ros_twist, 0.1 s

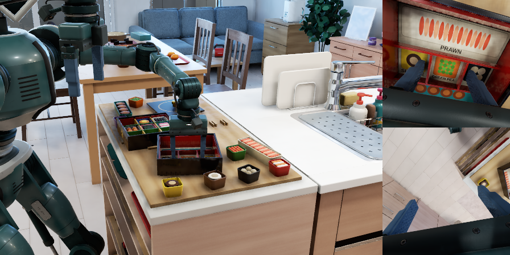R 391 -273 359, 0 0 -100, 0 100 0, 110. L 527 101 36, 0 0 -100, -97 -25 0, 76. Base. Camera 750 -1057 590, -17 92 -37, 98 18 0

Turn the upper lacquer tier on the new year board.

right_twist: {linear: {x: 0.000, y: 0.000, z: 0.000}, angular: {x: 0.00, y: 0.00, z: 0.00}}
right_gripper: {position: 0.110}
left_twist: {linear: {x: 0.000, y: 0.000, z: 0.000}, angular: {x: 0.00, y: 0.00, z: 0.00}}
left_gripper: {position: 0.046}
cmd_vel: {linear: {x: 0.000, y: 0.000}, angular: {z: 0.00}}
